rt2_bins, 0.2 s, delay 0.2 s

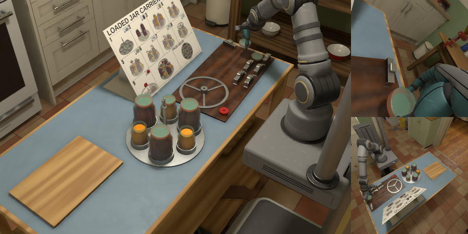R 457 -339 882, 0 0 -100, 65 -76 0, 28, tips 13 10 105, 13 65 105, 5 36 55. Base. Camera -148 986 1816, 42 -59 -69, -81 -59 0

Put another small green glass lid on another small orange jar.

0 126 164 136 129 128 143 212 128 128 128 128 128 128 128 129 128 128 128 128
